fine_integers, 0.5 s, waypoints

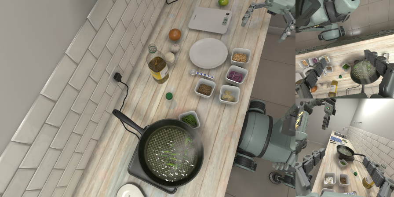R 386 -144 337, 21 97 -10, 97 -19 16, 116. L 269 196 329, 0 0 -100, 0 100 0, 116. Camera 467 359 882, 33 -27 -91, -90 -38 -21
38576,-14438,33740,-13742,-13139,-14159,11598,26935,19646,32904,29,31416,-24,11600

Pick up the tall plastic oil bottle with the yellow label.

46151,-6087,27055,-17726,-10587,-9818,11600,26953,19652,32897,29,31417,-25,11600
